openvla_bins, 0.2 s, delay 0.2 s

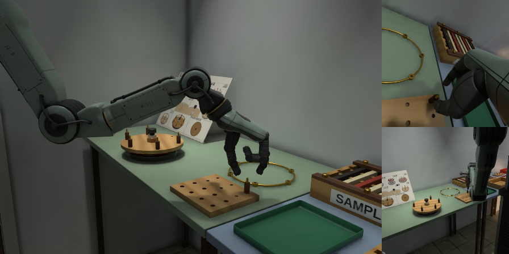R 148 107 833, 6 97 23, 100 -5 -5, 22, tips 19 27 148, 20 85 150, 8 52 89, -13 49 79. Base. Camera 380, 1 -97 -23

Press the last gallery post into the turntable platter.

127 142 131 128 128 128 36 128 131 128 128 125 128 128 128 128 128 128 128 128 128 128
